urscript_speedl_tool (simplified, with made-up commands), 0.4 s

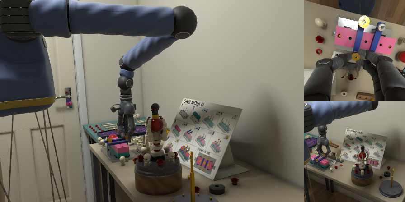R -141 404 1558, -2 100 2, -51 -3 86, 11, tips 0 -17 176, 15 18 178, -15 15 177. Base. Camera 505, -1 15 99, 100 5 0

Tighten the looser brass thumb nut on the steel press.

speedl(in_tool([0.003, 0.001, 0.000, -0.01, -0.01, 0.49]), a=5)
rq_move(255)
set_thumb([0.000, 0.000, 0.000])
set_index([0.000, -0.005, -0.002])
set_middle([0.000, 0.000, 0.000])
set_base([0.000, 0.000, 0.000])
